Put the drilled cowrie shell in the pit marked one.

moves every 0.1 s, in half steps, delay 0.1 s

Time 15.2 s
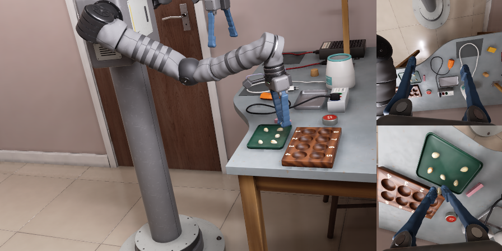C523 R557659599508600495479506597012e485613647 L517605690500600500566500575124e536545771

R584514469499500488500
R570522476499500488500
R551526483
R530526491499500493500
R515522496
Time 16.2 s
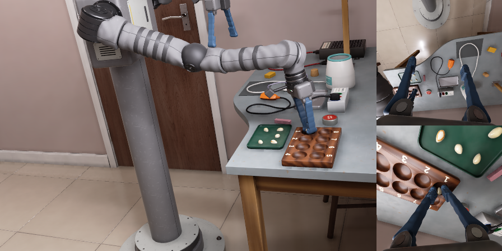C523 R572665593515599494479509597012e490602638 L517605690500600500566500575124e536545771

hold
R500500500500500500506
hold
hold
hold
hold
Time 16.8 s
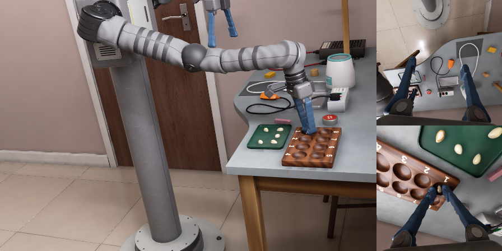C523 R572665593515599494479509597018e490602638 L517605690500600500566500575124e536545771

hold
hold
R497488501
R495470502500500500522
R486440507
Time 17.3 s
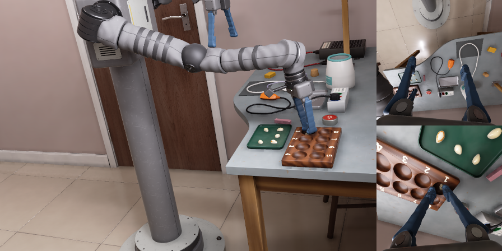C523 R572663594515599494479509597018e490602639 L517605690500600500566500575124e536545771

R474416510
R460402517e491526525
R447402521
R444418523
R450436524
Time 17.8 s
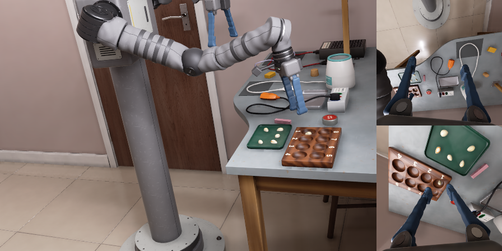C523 R562643597516598494479510597040e487608645 L517605690500600500566500575124e536545771

R467460516
hold
R495496502
hold
hold
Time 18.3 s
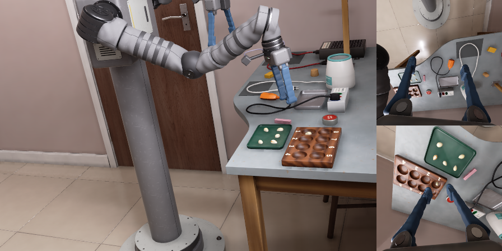C523 R558638599515599494479509597040e487610646 L517605690500600500566500575124e536545771

hold
hold
hold
hold
hold
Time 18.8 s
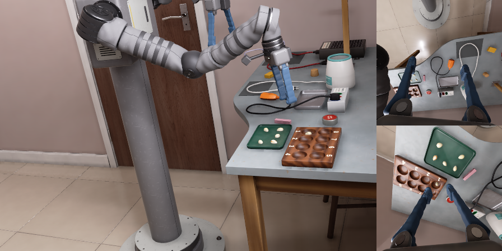C523 R558638599515599494479509597040e487610646 L517605690500600500566500575124e536545771

hold
hold
hold
hold
hold
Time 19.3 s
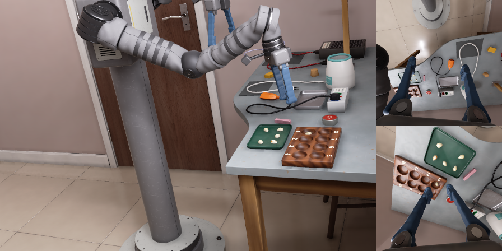C523 R558638599515599494479509597040e487610646 L517605690500600500566500575124e536545771

done
